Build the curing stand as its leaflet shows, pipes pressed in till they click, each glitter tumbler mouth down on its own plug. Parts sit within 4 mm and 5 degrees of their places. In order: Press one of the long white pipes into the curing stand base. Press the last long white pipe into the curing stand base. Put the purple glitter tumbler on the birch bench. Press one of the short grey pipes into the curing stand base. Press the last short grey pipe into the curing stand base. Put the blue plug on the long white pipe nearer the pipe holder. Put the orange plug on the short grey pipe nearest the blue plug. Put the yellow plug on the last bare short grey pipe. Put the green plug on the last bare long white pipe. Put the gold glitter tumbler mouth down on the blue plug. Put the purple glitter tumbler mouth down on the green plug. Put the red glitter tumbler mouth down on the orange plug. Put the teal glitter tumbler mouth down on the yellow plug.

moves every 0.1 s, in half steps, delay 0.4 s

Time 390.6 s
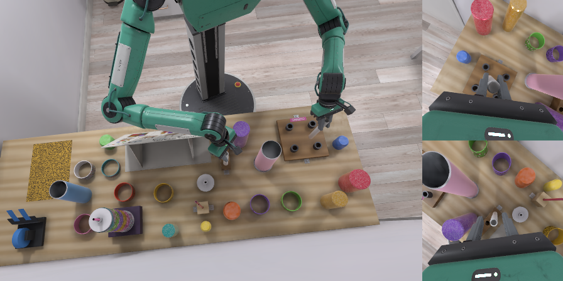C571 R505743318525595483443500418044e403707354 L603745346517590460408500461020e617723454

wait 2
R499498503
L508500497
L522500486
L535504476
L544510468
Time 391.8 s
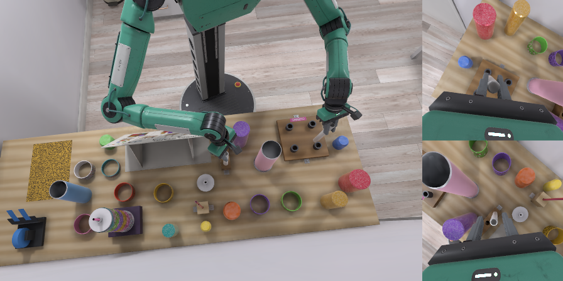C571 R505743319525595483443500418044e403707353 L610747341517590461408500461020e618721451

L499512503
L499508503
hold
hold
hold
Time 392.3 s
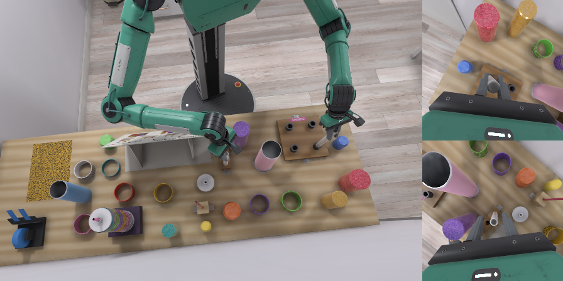C571 R505743319525595483443500418044e403707354 L613753338517590460408500461020e617721451

L499504503
L499510503
L499518503
L501524502
L499526503
L501530502
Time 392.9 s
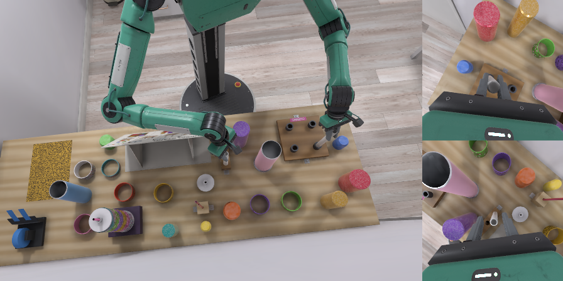C571 R505743319525595483443500418044e403707353 L613755338517590460408500461020e617722451

L504538502
L504544502
L504546502
hold
hold
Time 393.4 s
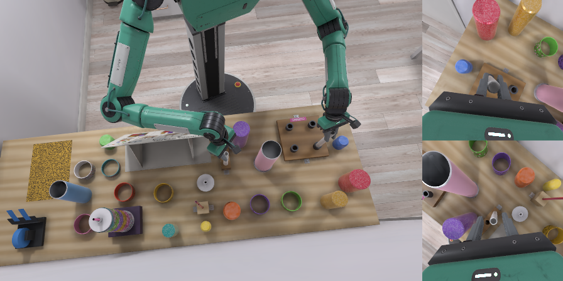C571 R505743319526595483443500418044e403706354 L613758338517590460408501461020e616722451

R498512504 L502524503
R494526509 L499504503
R495544508 L499500503
R497556507
R499558506
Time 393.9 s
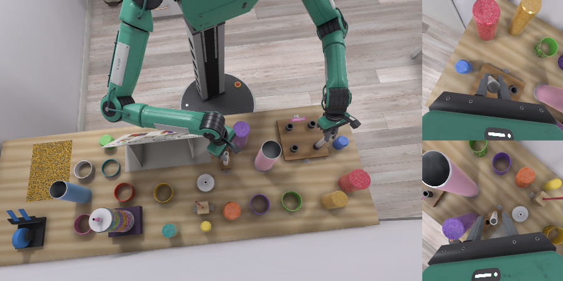C571 R504744319526595483443500418044e403707354 L613758338518590460408501461020e616722451

R498552504
R499534503 L499498503
R499520503
hold
R498500501
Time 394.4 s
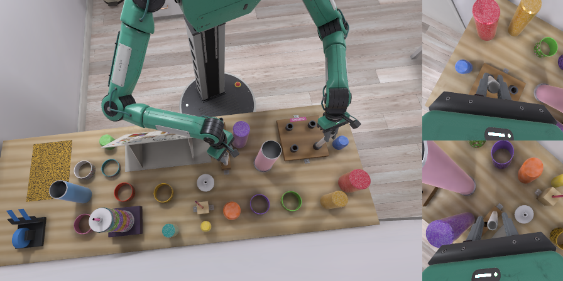C571 R504757320525595483443500418044e401710358 L613758338518590460408501461020e616722451

R500498500498502501460 L499498503501500502523
R500500500498502501460
R499498503500500500460
R499498503500500500479
R498496501 L498496501
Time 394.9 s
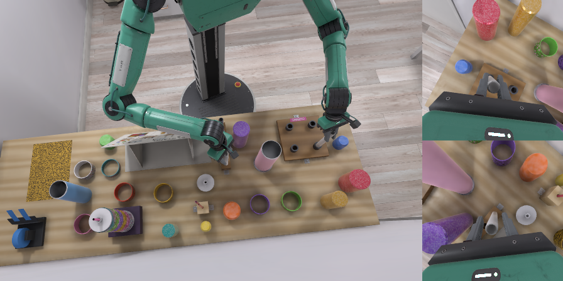C571 R504762320525595483443500418044e401712359 L613758338518590460408501461020e616722451

R499480503 L498484501
R499458503 L499466503e499498491
R501428502 L502444503
R500406504 L505432508500498500500
R506394510502498499500 L529438527500492500500
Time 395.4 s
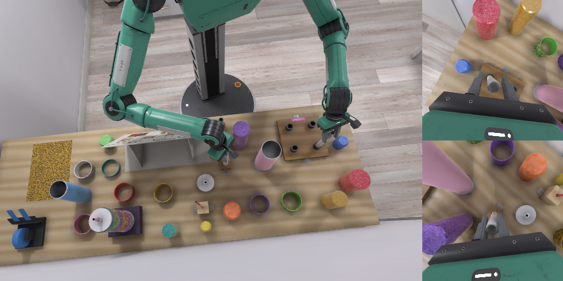C571 R504760320525595482442500418020e401711359 L613756338517590461408500461043e617722451

R512396516 L552458545500486500500
R521398527500498500500 L566476558500484500500
R530404540500496500500 L571492564500482500500
R540414553500494500500 L573498565500482500500
R548432562500494500500 L568498559500484500500
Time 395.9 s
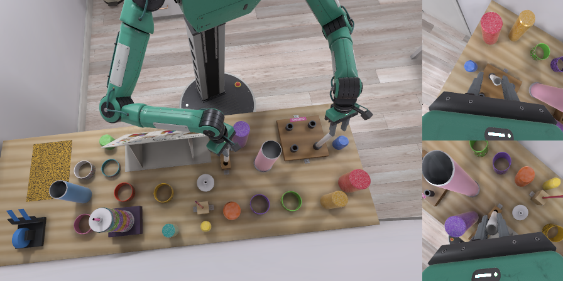C571 R505738321526595483443500418020e402706354 L617742342519590461410500457043e620719451

R557448573500494500500e574490471 L552498545500486500500
R563464579500494500500e568468462 L532500529499490498500
R566480579500492500500e570464466 L513500513
R569488577502490499500e576470471 Le495504496
R578494569502490499500e587474477
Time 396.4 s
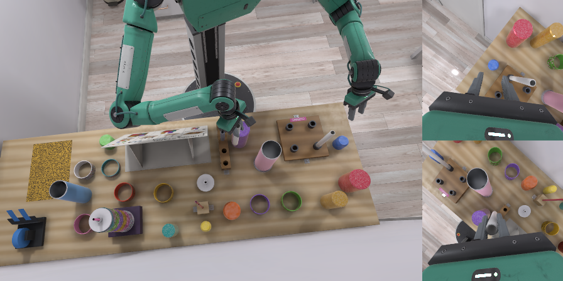C571 R517714336526595483447500415020e418701344 L637740359525590465419499442043e629714469

R587494557500490500500e599484488 L497498502
R596492532500490500500
R601492510502490499500
R598498486501490497500
R594510472499490498500
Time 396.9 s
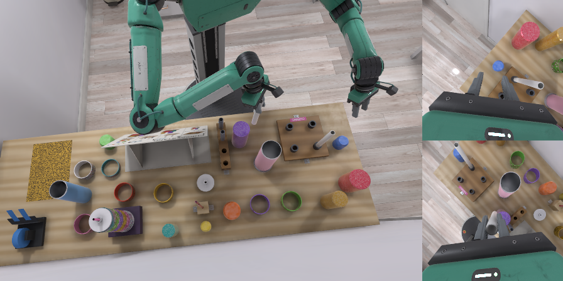C571 R538711355527595486455499411020e441693336 L639741360526590465420500440043e628715470

R584534469499490498500
R575556472499492498500
R556578477499494498500
R539592483
R521598489499498498500
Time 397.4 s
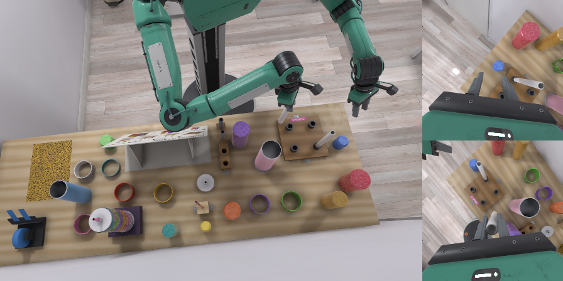C571 R566714352528595489464500407020e464690338 L639741361526590465420500440043e628715470

R509596492
R501578494
R497552499
R496526500
hold
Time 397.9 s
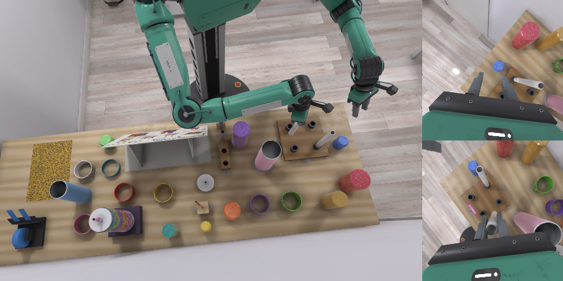C571 R577736349528595489467499406020e469695343 L639741361526590465420500440043e628715470

hold
hold
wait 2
R496498500
hold
L496496500
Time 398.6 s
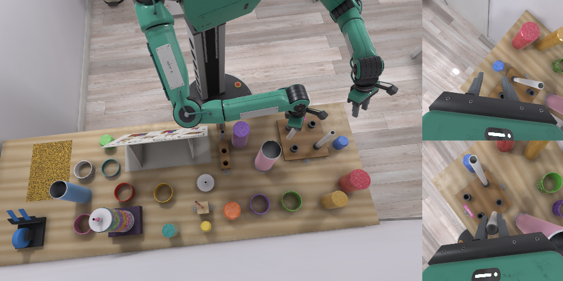C571 R577746348529595489467499406020e468700346 L639741361526590465420500440043e628715470

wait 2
R508500486
R520502471
R529506463
R531510459
R523516469
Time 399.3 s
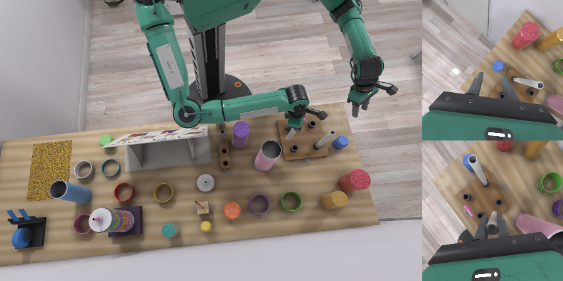C571 R577746348529595489467499406020e469700346 L639741360526590465420500440043e628715470

R510522486
R500522496 L497496502
R496518500
R497514502
R498510501
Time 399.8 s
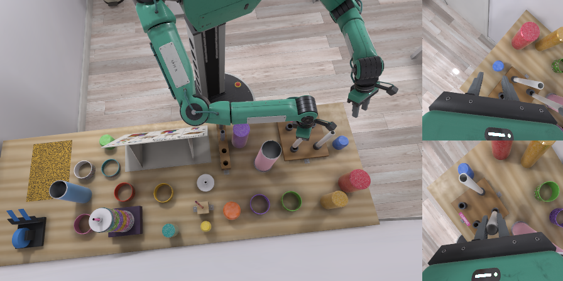C571 R585750338528595490467500406020e476698347 L639741360526590465420500440043e628715470

R498504501
hold
hold
hold
R496504500
